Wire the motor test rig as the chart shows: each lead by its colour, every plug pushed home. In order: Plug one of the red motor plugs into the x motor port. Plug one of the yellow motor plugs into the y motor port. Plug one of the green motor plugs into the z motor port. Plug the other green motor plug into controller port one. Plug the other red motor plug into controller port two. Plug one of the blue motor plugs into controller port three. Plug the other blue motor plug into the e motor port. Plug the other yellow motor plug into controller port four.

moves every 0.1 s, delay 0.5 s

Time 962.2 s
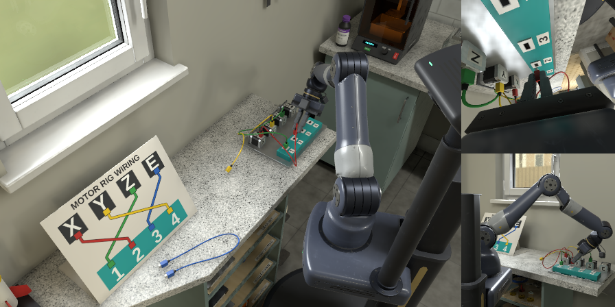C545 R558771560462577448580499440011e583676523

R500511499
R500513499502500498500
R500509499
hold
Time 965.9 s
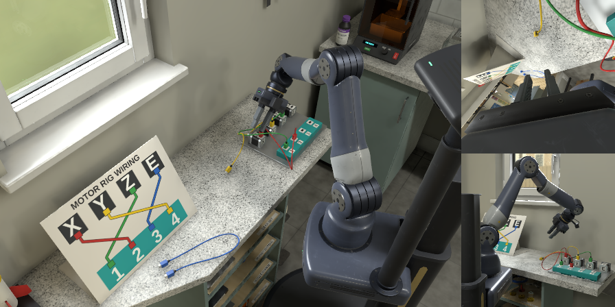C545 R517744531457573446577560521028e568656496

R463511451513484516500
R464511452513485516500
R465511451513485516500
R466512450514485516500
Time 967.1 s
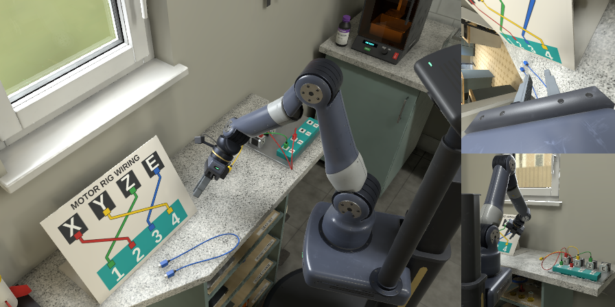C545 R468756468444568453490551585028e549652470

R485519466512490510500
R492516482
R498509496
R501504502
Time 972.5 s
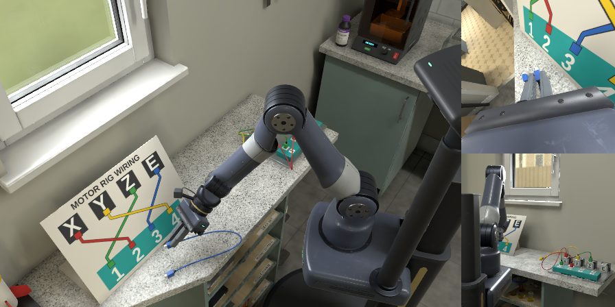C545 R451772437438564454452516586011e531661460

R535481548482512484500
R535482548483512483500
R534483548483512483500
R534484550484512484500
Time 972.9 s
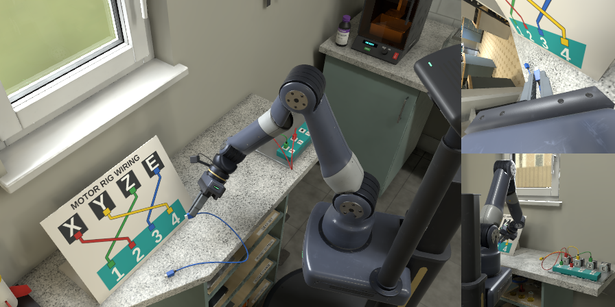C545 R466763457445562444475552582011e543656473

R534486550485513484500
R534487550486513484500
R535488550486513484500
R536490550487514484500
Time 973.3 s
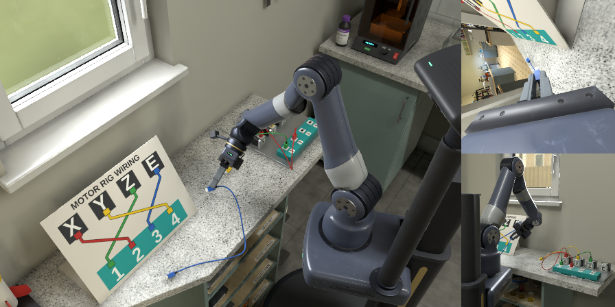C545 R484754480450558436507576564011e552654482

R536493550488514483500
R536495549489514483500
R538496550490515483500
R539498548491515483500
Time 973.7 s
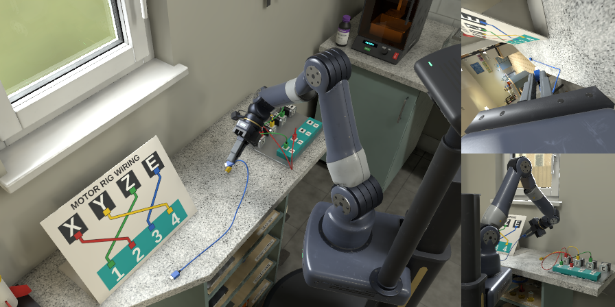C545 R499748502451556433537583542011e560655491

R541499548491515483500
R541502547492515483500
R541504546493516482500
R542508545493517481500
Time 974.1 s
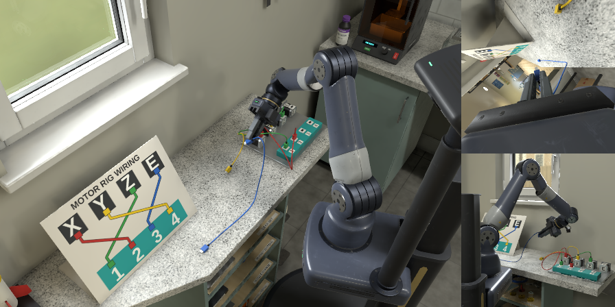C545 R515744523451556433564575516011e567659501

R544512544494517481500
R544517542494517481500
R545522540495517481500
R544528536496516481500
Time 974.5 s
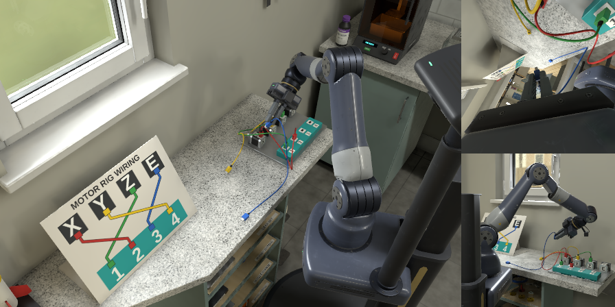C545 R533744544451560436582556490011e574665511

R542533533496516482500
R535534526497513485500
R524531517498509489500
R511523508500505494500
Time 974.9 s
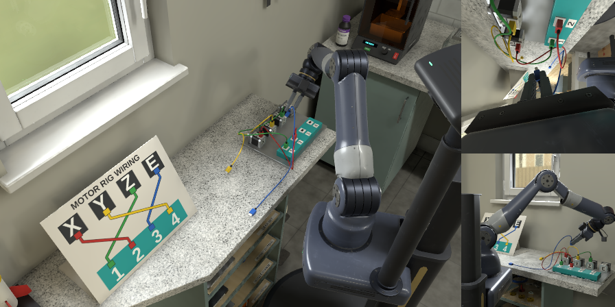C545 R552749563454567442589529464011e582673520

R503513502
R499505499
R498502499500499501500
hold
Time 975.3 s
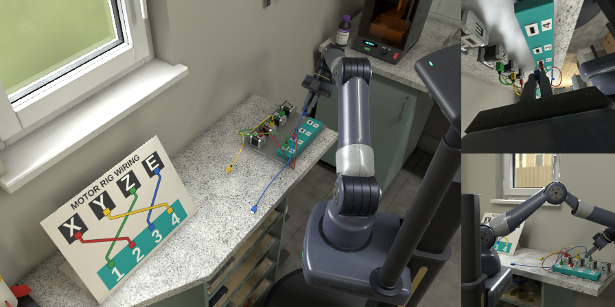C545 R568760576459574446583505445011e589686530

hold
hold
hold
hold
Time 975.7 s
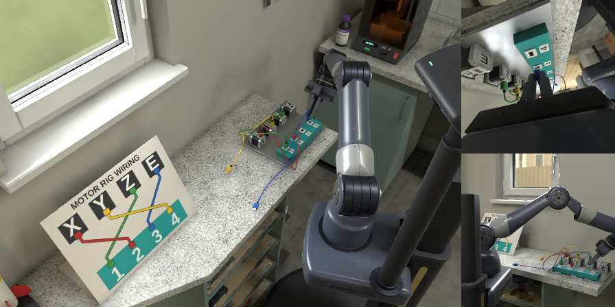C545 R573768579462577448580499439011e590690532

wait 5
R499499498
R499499497
hold
hold
hold
R494501490
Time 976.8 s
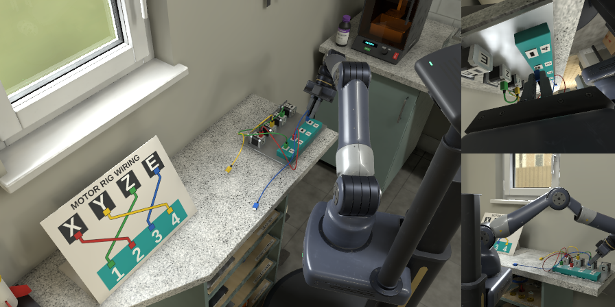C545 R572769579462576448580499440011e590690532

R488503482
R487504482501500500500
R490506486
R495506492
R499506497
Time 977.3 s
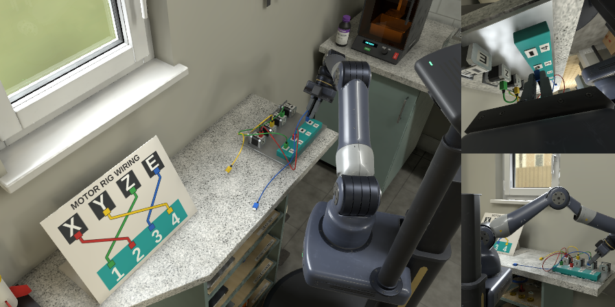C545 R572769578462576448580499440011e590690532

R500506499
R500507500
R500507499501500499500
R500509499
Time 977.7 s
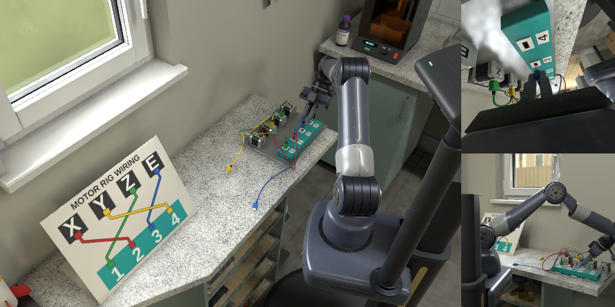C545 R567771572462577448580500440011e588684529

R500512498501500498500
R500513498501500498500
R500510498
hold
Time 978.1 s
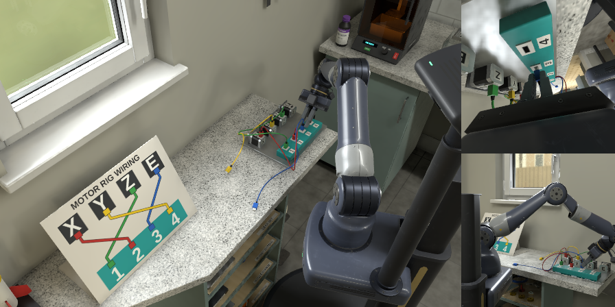C545 R567774571461576448580500440011e588685529

hold
hold
R499509497504500496500
R499509497506500495500
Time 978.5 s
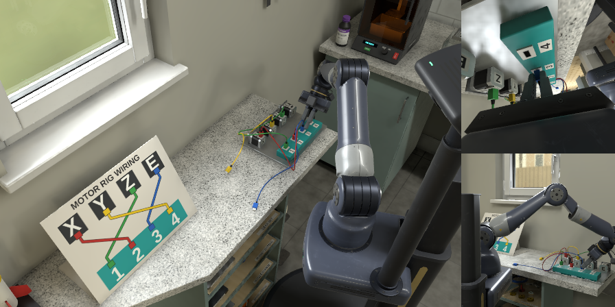C545 R567776572462577449580500440011e587686530

R499509497505500496500
hold
hold
R499505498500500499521
R500502499
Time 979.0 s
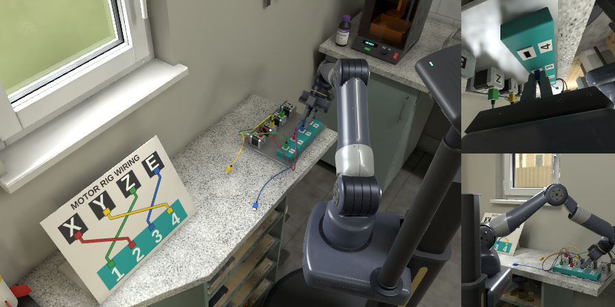C545 R567776572462578450580500440011e587685529

R500500499501500500500
R500496500
hold
R500498500
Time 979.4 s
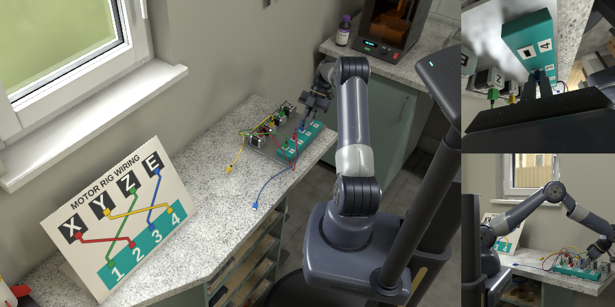C545 R567776572464581453580500440011e587683528

R501496501
R503492503
R507483508
R511473514
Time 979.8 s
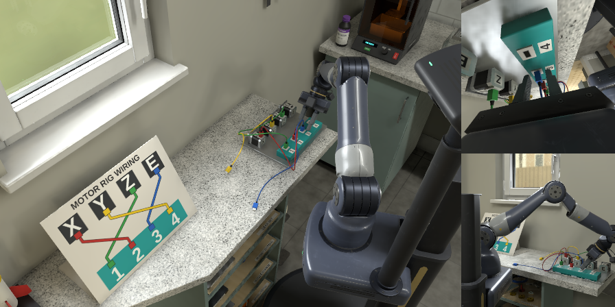C545 R567776572464581453580501440032e587683528

R516462522
R517455524500499501500
R510455517504495505500
R500460507508490510500
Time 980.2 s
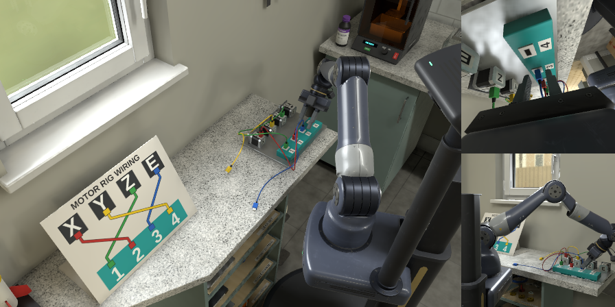C545 R567775572464581453580501440032e587683528

R488471492510483515500
R479482481510479518500
R474489474510477519500
R473491471509476519500
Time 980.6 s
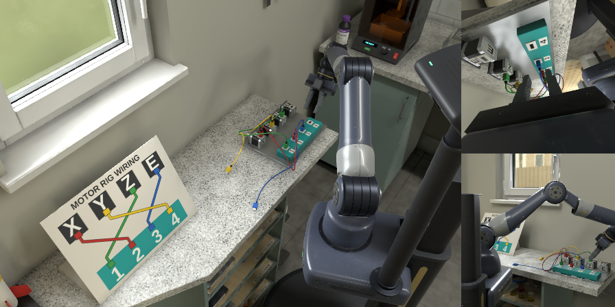C545 R574759581464581453580501440032e590684529

R473492468509476520500
R473494466509476520500
R473495464509476519500
R473495463509476520500
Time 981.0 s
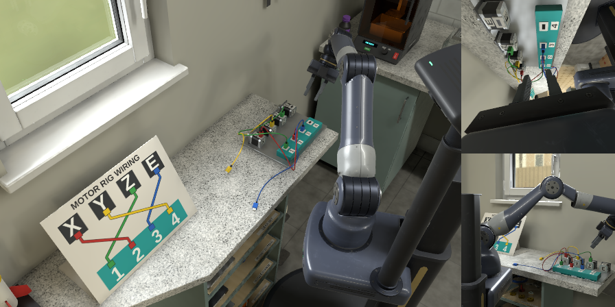C545 R570746579458579455589526462032e590678524

R474496462509476520500
R474496460509476520500
R474496459509477520500
R475497459510477520500
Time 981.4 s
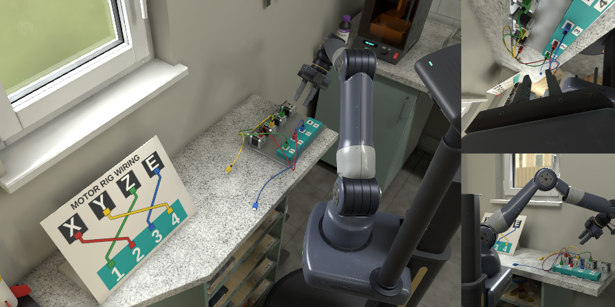C545 R558743566452572450584555499032e586670517

R475498459510477520500
R476499458510476520500
R477500457510476520500
R478500458510477520500
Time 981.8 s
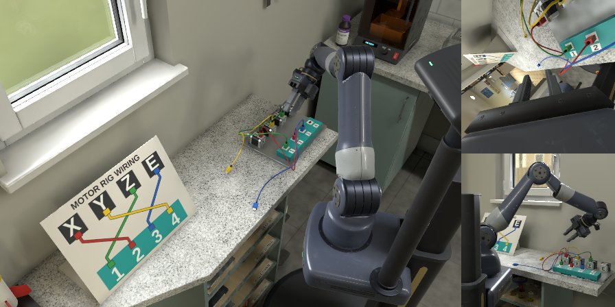C545 R548742552451566443562572531032e581663510

R478501458510477521500
R480503459510477521500
R482504460510477521500
R483506460510478521500
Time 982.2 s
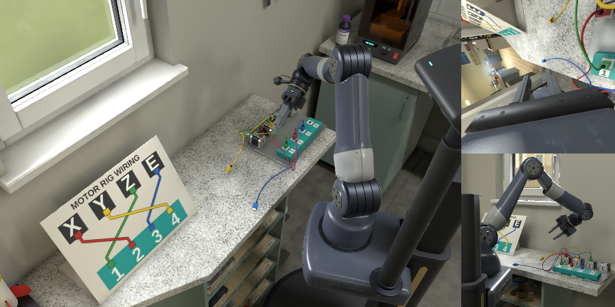C545 R535741532454560435517578560032e576658502

R484509461511478521500
R486512464511478520500
R489517467511477520500
R493524470512477520500
